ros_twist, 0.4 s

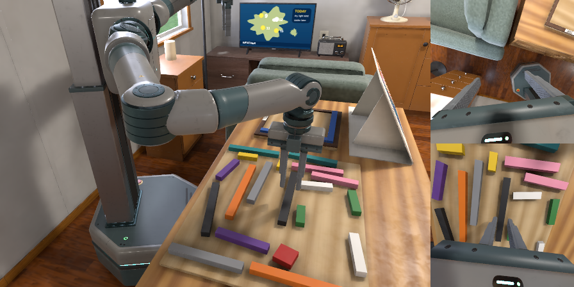R 507 -555 73, 0 -1 -100, 91 -42 0, 30. L 433 359 294, 0 0 -100, 0 -100 0, 128. Base. Camera 276 -1203 595, 5 86 -51, 100 -7 -3

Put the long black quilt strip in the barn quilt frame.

right_twist: {linear: {x: 0.003, y: 0.025, z: 0.010}, angular: {x: 0.00, y: 0.00, z: 0.00}}
right_gripper: {position: 0.030}
left_twist: {linear: {x: 0.000, y: 0.000, z: 0.000}, angular: {x: 0.00, y: 0.00, z: 0.00}}
left_gripper: {position: 0.128}
cmd_vel: {linear: {x: 0.000, y: 0.000}, angular: {z: 0.000}}
